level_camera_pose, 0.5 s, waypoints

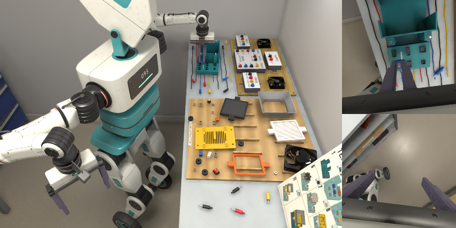R -307 764 446, 0 100 0, -79 0 -61, 128. L 125 914 1399, 0 100 -1, 99 0 -14, 14. Base. Camera 993, -4 69 72, 100 6 0
R423691361500600500421500439128 L531728600500600499599500486014 B500500500

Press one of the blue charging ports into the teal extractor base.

L530731608500600500599500485000
